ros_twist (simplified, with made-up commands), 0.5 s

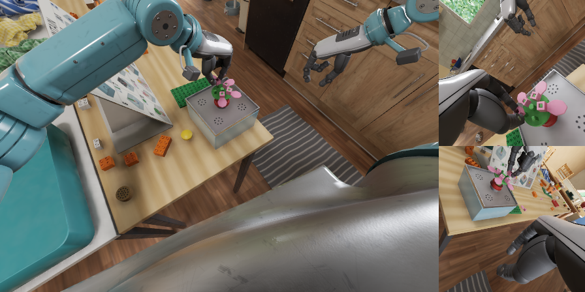R 380 -420 155, -2 -6 -100, 77 64 -5, 12, tips 15 28 125, 15 66 126, 7 43 74. L 483 -169 169, 12 -4 -99, -25 97 -7, 1, tips 16 -36 124, 16 -59 125, 7 -45 63. Base. Camera 146 -26 491, 42 -19 -89, -41 -91 0

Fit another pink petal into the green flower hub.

right_twist: {linear: {x: 0.000, y: 0.000, z: 0.000}, angular: {x: 0.00, y: 0.00, z: 0.00}}
right_gripper: {position: 0.012}
right_thumb: {thumb_x: 0.000, thumb_y: 0.000, thumb_z: 0.000}
right_index: {index_x: 0.000, index_y: 0.000, index_z: 0.000}
right_middle: {middle_x: 0.000, middle_y: 0.000, middle_z: 0.000}
left_twist: {linear: {x: -0.001, y: 0.000, z: -0.022}, angular: {x: 0.00, y: 0.00, z: 0.00}}
left_gripper: {position: 0.000}
left_thumb: {thumb_x: 0.000, thumb_y: 0.000, thumb_z: 0.000}
left_index: {index_x: 0.000, index_y: 0.000, index_z: 0.000}
left_middle: {middle_x: 0.000, middle_y: 0.000, middle_z: 0.000}
cmd_vel: {linear: {x: 0.000, y: 0.000}, angular: {z: 0.000}}
